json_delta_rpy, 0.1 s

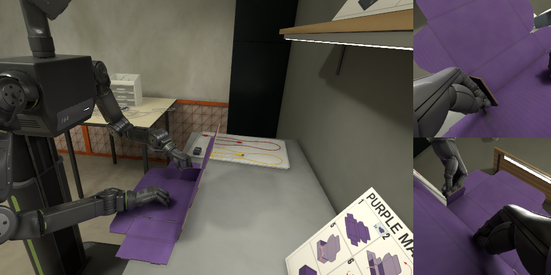R 441 -45 829, 68 31 -66, 60 29 75, 0, tips 11 42 101, 18 44 106, 3 43 105, -11 40 103, -23 40 92. L 479 90 855, 28 -35 -89, -90 23 -37, 0, tips 11 -47 100, 16 -35 101, 3 -42 106, -10 -42 102, -23 -44 92. Base. Camera 655 -718 1392, -10 91 -40, 99 12 3

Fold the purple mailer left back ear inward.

{"right": {"position": {"x": -0.2, "y": -0.3, "z": 0.1}}, "left": {"position": {"x": 6.5, "y": -6.5, "z": -1.7}, "rotation": {"roll": 0.0, "pitch": -1.4, "yaw": 4.1}, "thumb": {"thumb_x": 0.2, "thumb_y": -3.2, "thumb_z": -3.1}, "index": {"index_x": 0.3, "index_y": 1.9, "index_z": -1.0}}}
